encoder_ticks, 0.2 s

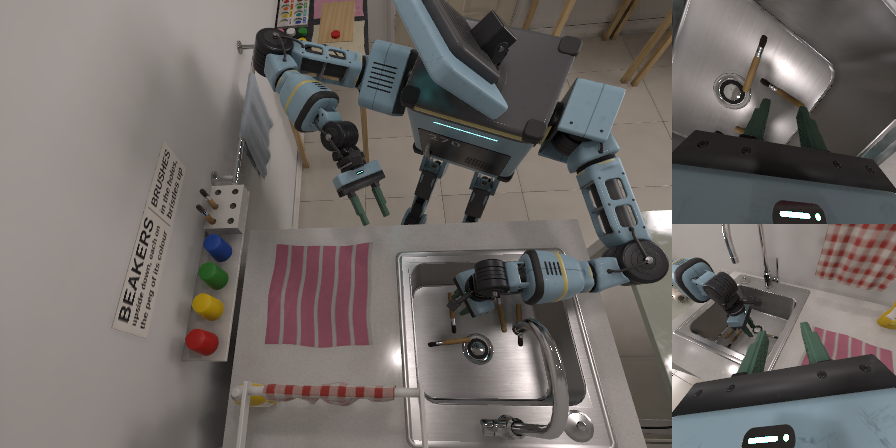R joints -22 122 56 134 70 -22 35, 465 -108 1178, 57 69 -44, 81 -55 18, 45. L joints 95 42 -83 107 74 -80 21, 489 160 894, 11 -13 -98, -69 -72 2, 38. Torso joints 446. Base. Camera 837 79 1975, -35 -29 -89, -46 88 -11
1799,3436,2686,3569,2843,1798,2446,45,3131,2526,1101,3270,2893,1142,2289,38,446,0,0,2048

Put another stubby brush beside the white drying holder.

1802,3436,2686,3569,2846,1798,2444,45,3130,2510,1097,3250,2907,1120,2364,38,445,0,0,2048
